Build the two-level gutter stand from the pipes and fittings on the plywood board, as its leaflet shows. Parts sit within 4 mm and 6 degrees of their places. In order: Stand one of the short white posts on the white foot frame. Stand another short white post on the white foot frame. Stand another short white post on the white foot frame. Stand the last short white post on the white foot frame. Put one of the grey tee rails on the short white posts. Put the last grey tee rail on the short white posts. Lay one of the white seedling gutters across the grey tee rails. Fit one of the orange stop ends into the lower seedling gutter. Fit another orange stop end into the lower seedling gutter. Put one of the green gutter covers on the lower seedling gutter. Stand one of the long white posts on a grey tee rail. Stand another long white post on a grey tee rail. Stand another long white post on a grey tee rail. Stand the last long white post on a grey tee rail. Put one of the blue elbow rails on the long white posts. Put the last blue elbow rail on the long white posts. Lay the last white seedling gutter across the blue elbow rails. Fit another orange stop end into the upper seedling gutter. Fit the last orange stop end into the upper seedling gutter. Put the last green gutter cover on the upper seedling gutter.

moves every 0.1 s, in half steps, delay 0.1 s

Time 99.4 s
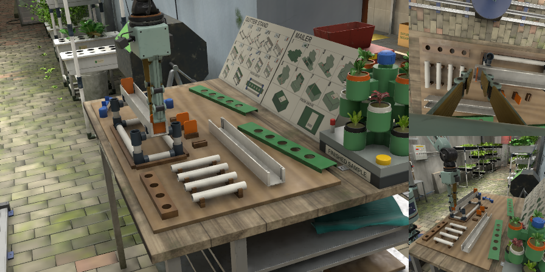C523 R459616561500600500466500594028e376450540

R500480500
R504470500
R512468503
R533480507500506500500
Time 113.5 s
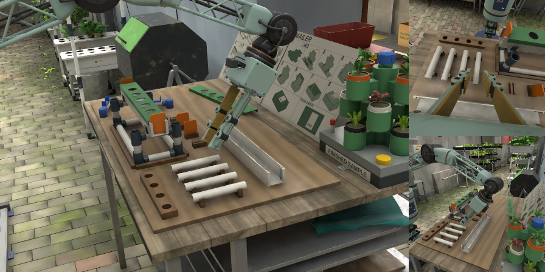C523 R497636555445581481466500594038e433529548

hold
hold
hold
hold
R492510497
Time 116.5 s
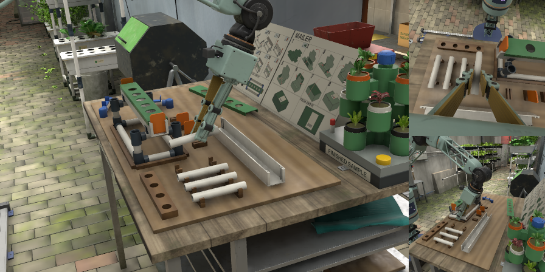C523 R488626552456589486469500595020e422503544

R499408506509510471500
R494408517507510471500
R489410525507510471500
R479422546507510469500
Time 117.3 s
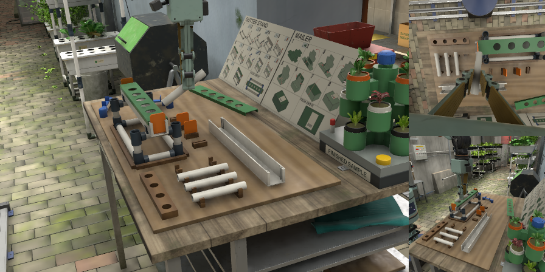C523 R480596569500600499485501599020e384456542

R450488600504512465500
R455492593505510467500
R459496587503510470500
R462496576503508474500
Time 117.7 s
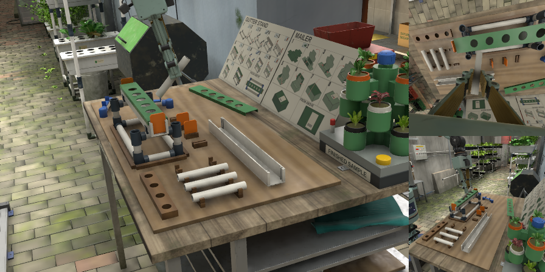C523 R470593589526597500494501600020e363443550

R467498568502506478500
R472500557502506480500
R473502553502506482500
R475500553500506482500
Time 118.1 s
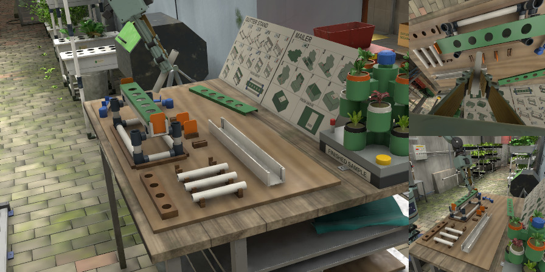C523 R463593603542591499500501600020e352439557

R475500551500506482500
R475502551500506482500
R475502551500506482500
R474502555500508480500
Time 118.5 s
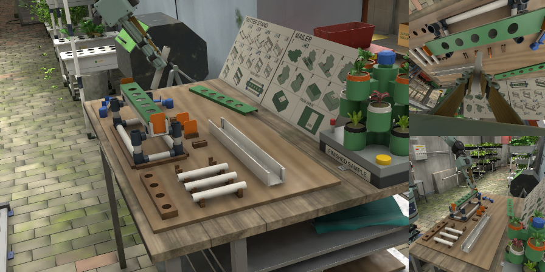C523 R457593614554584497504500600020e346439564

R472502559498508478500
R470504563498508476500
R467506570497508474500
R462508580497510470500
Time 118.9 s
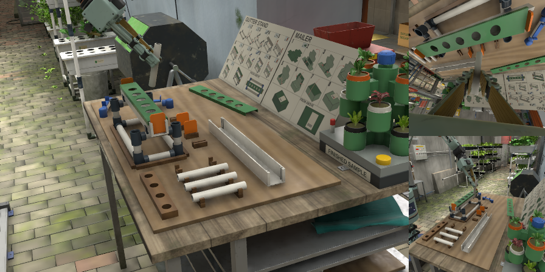C523 R451594627566574493510500599020e342441575

R457514587497510470500
R457520589495508472500
R462528576496506478500
R474536555
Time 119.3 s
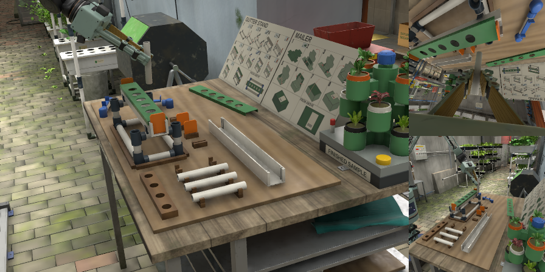C523 R442597645579560486517500599020e337450596

R485538530
R495530509
R498520500
hold
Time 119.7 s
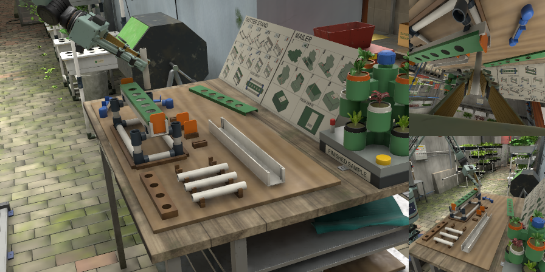C523 R439604651581557485518500598020e337457607

hold
R500500500
hold
hold
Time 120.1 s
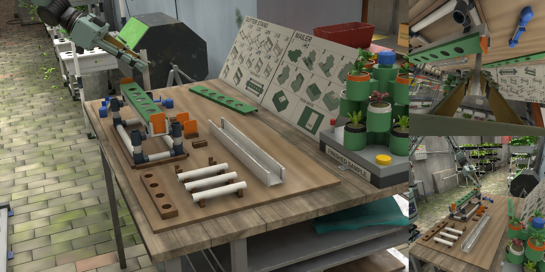C523 R439605651580558486517500599020e337457607

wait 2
R500502500
R500506500
R500510500
R500512498
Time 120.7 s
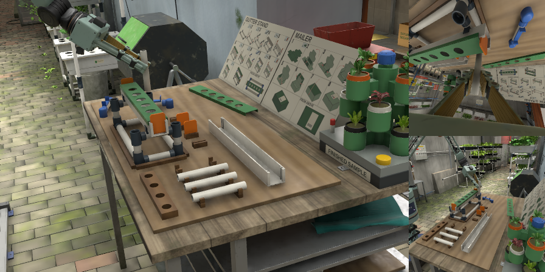C523 R439606651580558486517500598020e338458607

R500510498
R500510500
R500510500500500502500
R500510500
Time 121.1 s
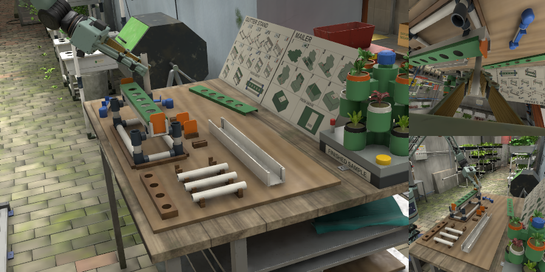C523 R439608651580558486517500598020e338459609

R500508500
R500510500
R500510500
R500510500
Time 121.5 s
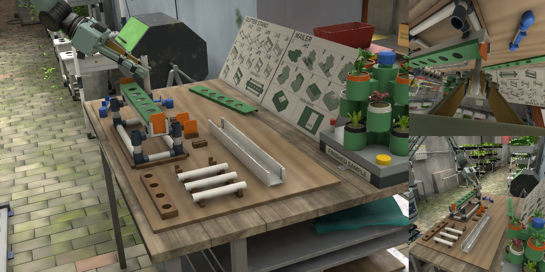C523 R439610651580558486517500598020e339460610

R500510500
R500510500
R500508500
hold
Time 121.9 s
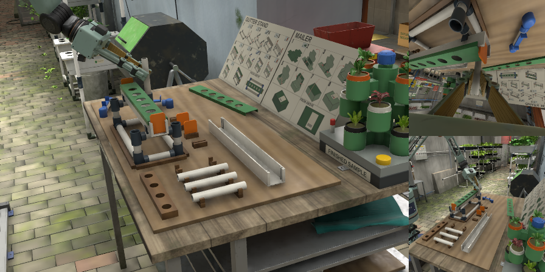C523 R439612651580558486517500598020e340461611

hold
R500502500500500500517
hold
hold
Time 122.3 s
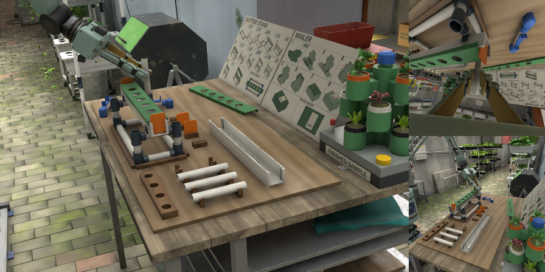C523 R439612651580558486517500599027e340462611

hold
R494496501
R486488503
R472478505
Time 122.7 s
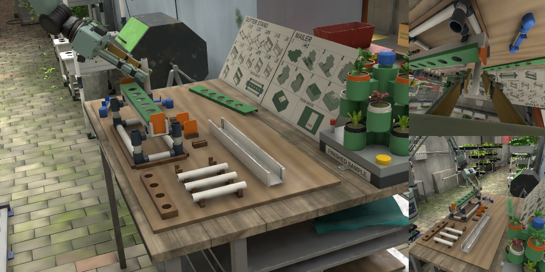C523 R438612651580558486517500598037e340462611

R461468508
R458454506500500502500
R468432499500500504500
R482420486501498510500
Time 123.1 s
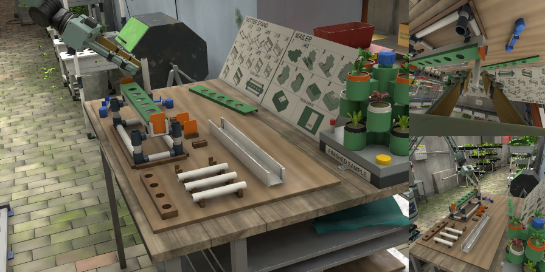C523 R431604652580558487517500599037e333456608

R495416468502496520500
R511426447505492528500
R529448427506490534500
R542470417504490534500
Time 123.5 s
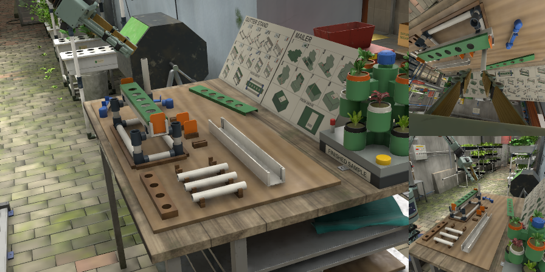C523 R430588644571569491512500599037e328442589

R546490423503490530500
R543502429503492528500
R543510433503492526500
R542514437501492524500
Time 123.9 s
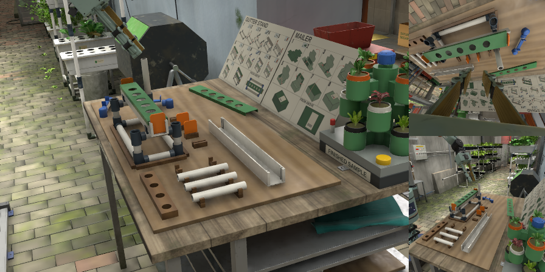C523 R440586628555583497505500600037e332435570

R540516440500492522500
R538518442500494522500
R540522440499494524500
R540526442499492524500
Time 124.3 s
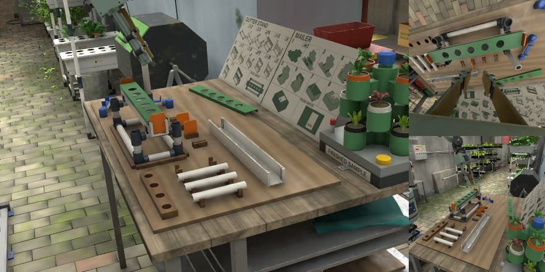C523 R448589615540592500500500600037e341435561

R544530437499490526500
R549534429499490528500
R556538422497488532500
R558544418496488535500
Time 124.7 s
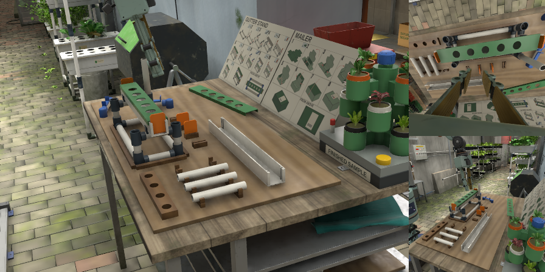C523 R458596601520598502493500600037e355441556

R560546417496488535500
R560550417496488535500
R560550417493488533500
R560552419491488533500
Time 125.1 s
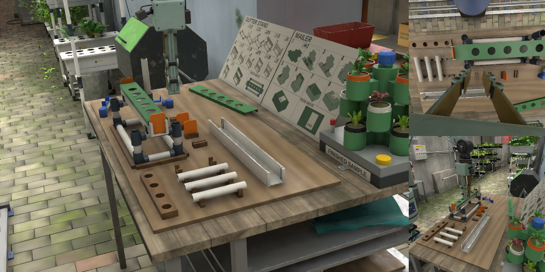C523 R471605583494600500484499599037e379455551

R554552424491490531500
R553552428491490529500
R549548431491490527500
R545546435489490525500
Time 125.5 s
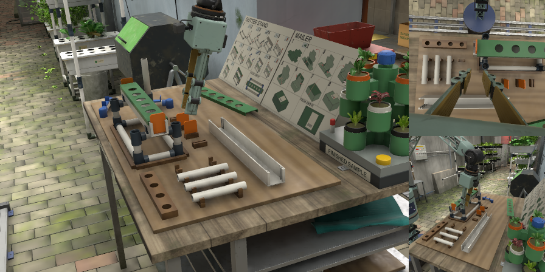C523 R483615568471595495476498597037e404477547

R542546437488490523500
R542546441488490523500
R540544443490490521500
R541546445490492521500
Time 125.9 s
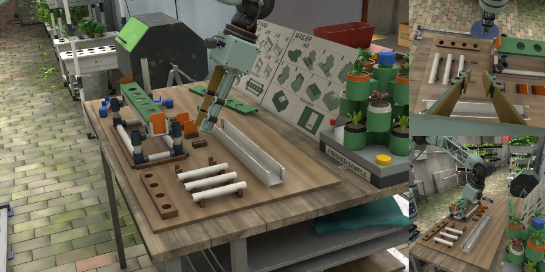C523 R492624555455588487470498595037e422501545

R535542448490492517500
R533546452491494511500
R524536459
R517526472
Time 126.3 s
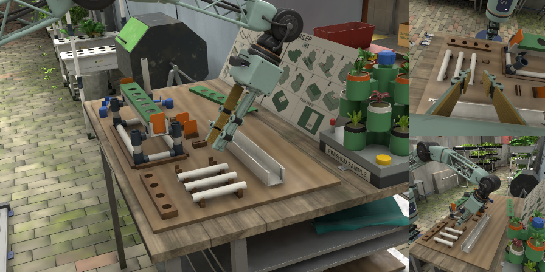C523 R500633544446582482466498594037e434526542

R507516487
R502506496
hold
hold
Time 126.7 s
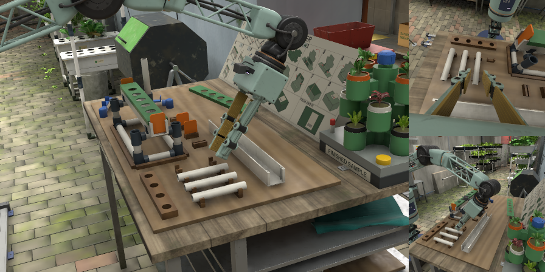C523 R501636541446582481466499594037e436531540

hold
hold
hold
hold
R494510499
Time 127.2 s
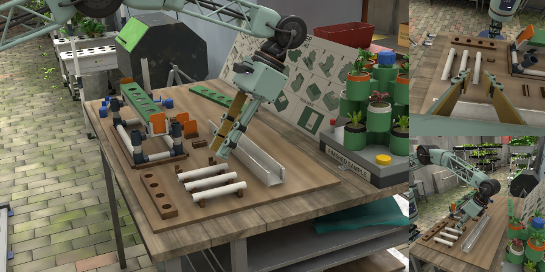C523 R501636541446582480466500594037e435531540

R485522495
R477536492
R473542491
R473542491
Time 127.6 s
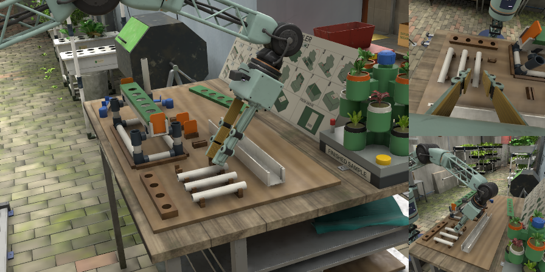C523 R498641540446582480466500594037e435529540

R475534491
R483524494
R490516497
hold
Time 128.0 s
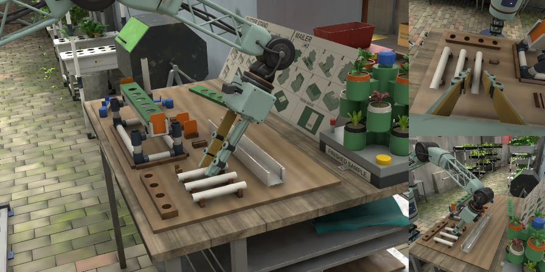C523 R493648539446582480466500594037e434527539

hold
hold
R500500500500500500462
hold
hold
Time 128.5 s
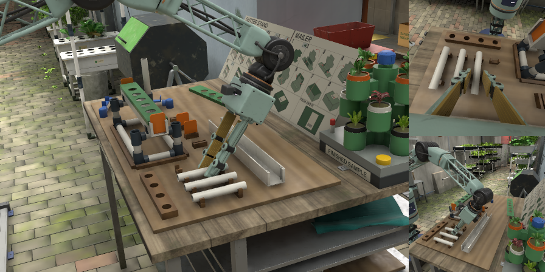C523 R493649539446582480466500594037e434526539

hold
hold
hold
R500494500
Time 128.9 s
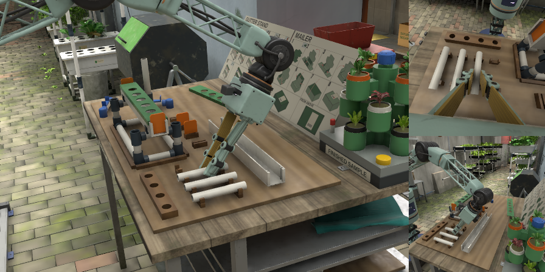C523 R493649539446582480466500594020e434526539

R500482500
R500458500
R498434502502502498500
R495414507503506492500
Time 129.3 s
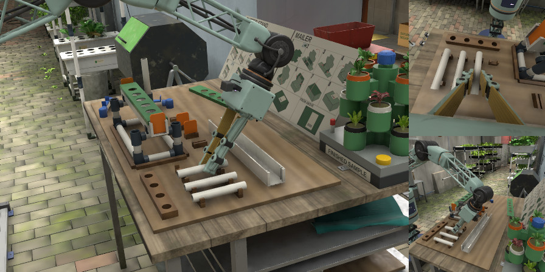C523 R493645539446582480466500594020e433524539

R491404511504512483500
R490404515506516479500
R486410520508518477500
R482414524507518475500
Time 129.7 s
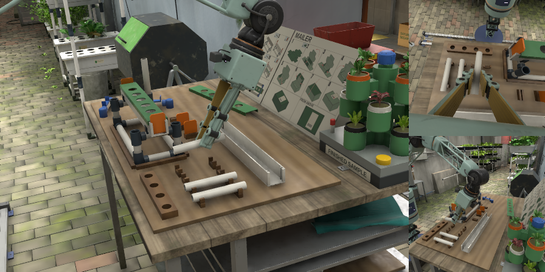C523 R491626541454588486473501596020e424502537

R477416531507518475500
R474418537507518473500
R468424544505518473500
R461426552503518474500
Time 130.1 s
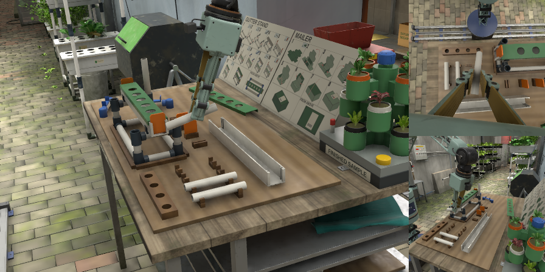C523 R487609547471595495486501599020e406476535

R456432559501518472500
R451438565501520472500
R445444572501520470500
R444452576501520470500
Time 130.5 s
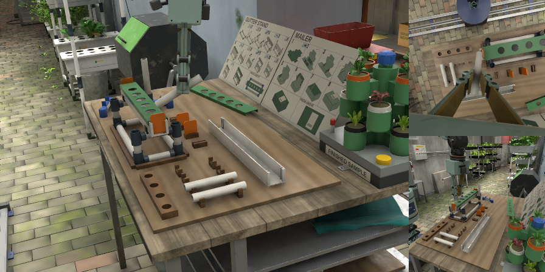C523 R477594559492600499500501600020e383454538

R438460579499520470500
R438468579497520470500
R440476579495520472500
R442482576495518474500
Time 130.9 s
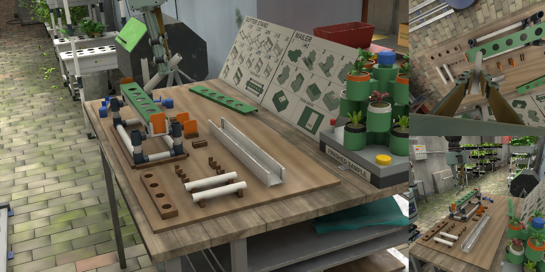C523 R464586575515599497515500599020e358439544

R447490572496518476500
R449494568496516478500
R449498566494516481500
R448500564494516481500
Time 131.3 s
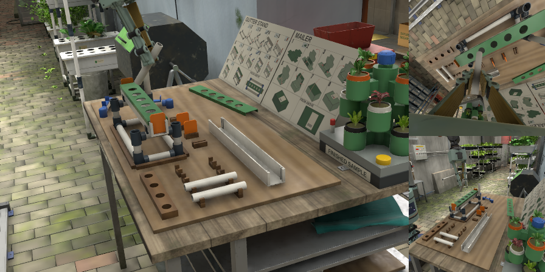C523 R453583591533594490528500596020e343433551

R450504564492516481500
R452508563492516481500
R449512568490518479500
R445512570490518477500
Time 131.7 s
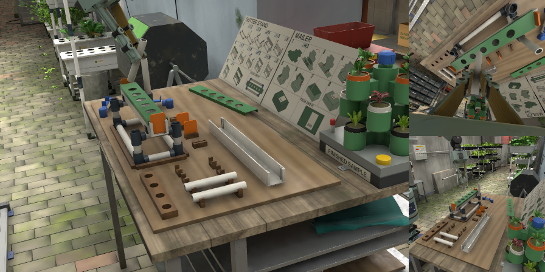C523 R442584604545587480539500592020e335434562

R443516574487518475500
R442522576485520475500
R440526579483520476500
R440530579481520476500
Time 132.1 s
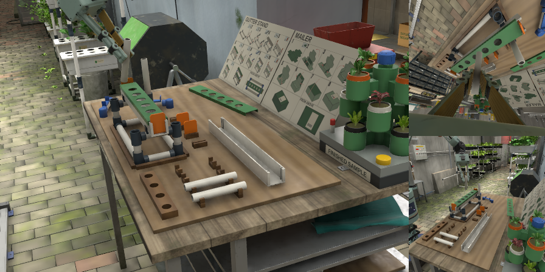C523 R429587620557575467551500586020e331440581

R441538574482520478500
R443546572486516481500
R452550561491512487500
R466552542
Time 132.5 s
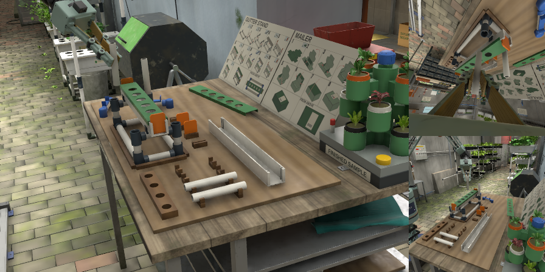C523 R417594636562560450562500578020e329454608

R482548522
R493536507
R498520500
R500510498500500502500
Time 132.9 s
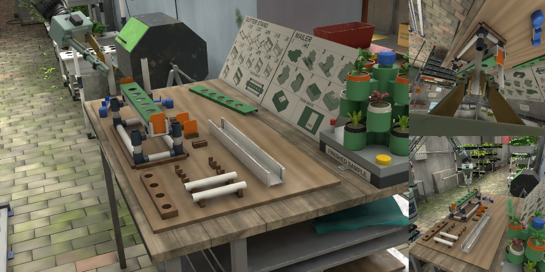C523 R412604642563557447564500577020e328463619

hold
hold
hold
hold
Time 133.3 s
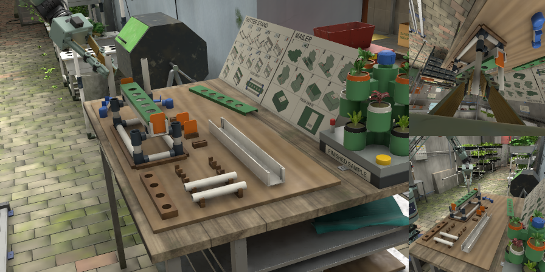C523 R412605642562558447564500577020e329464620

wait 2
R500502500
R500506498
R500510498
R500510500
R500510500
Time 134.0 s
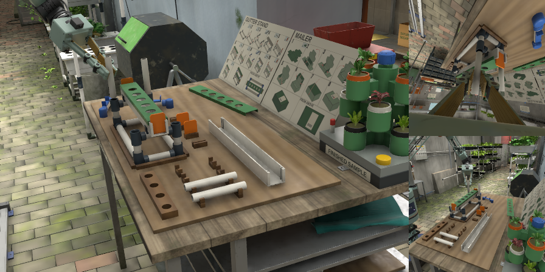C523 R412606642563558447564500577020e329464620

R500510500
R500510500
R500510500
R500510500
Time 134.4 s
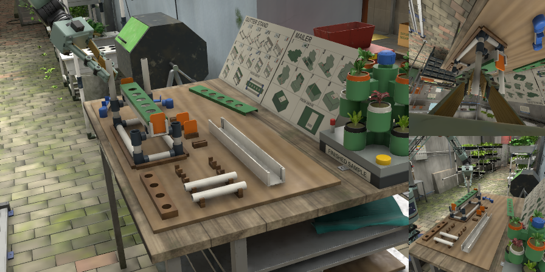C523 R412608642562558447564500577020e330466621

R500508500
R500508500
R500510500
R500510500
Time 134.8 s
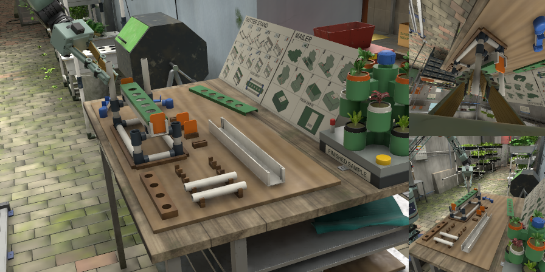C523 R412610642562558447564500577020e330467622

R500508500
R500506500
hold
hold
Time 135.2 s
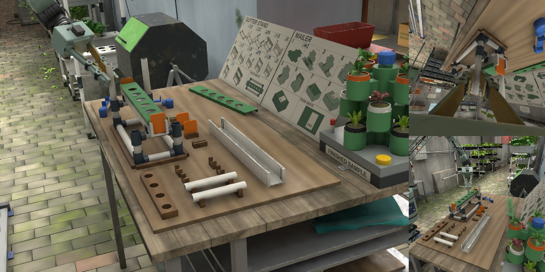C523 R412612642563558447564500577020e330468623

hold
R500502500500500500517
hold
hold
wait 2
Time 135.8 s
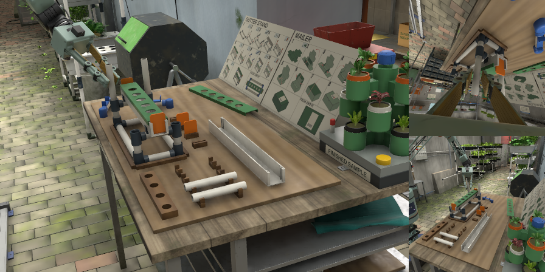C523 R412612642563557447564500577037e330468623

hold
R498498502
R493492509
R484482516
